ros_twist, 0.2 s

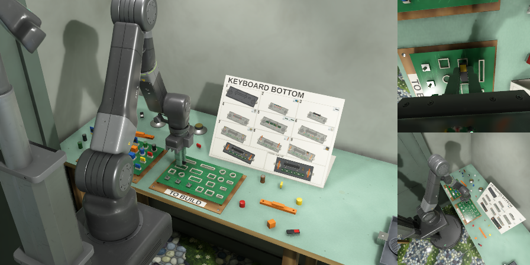R 447 7 43, 0 0 -100, 100 -1 0, 14. Base. Camera -631 -663 1039, 72 40 -57, 47 -88 -2

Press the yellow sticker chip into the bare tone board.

twist: {linear: {x: -0.002, y: -0.002, z: -0.021}, angular: {x: 0.00, y: 0.00, z: 0.00}}
gripper: {position: 0.000}
cmd_vel: {linear: {x: 0.000, y: 0.000}, angular: {z: 0.00}}
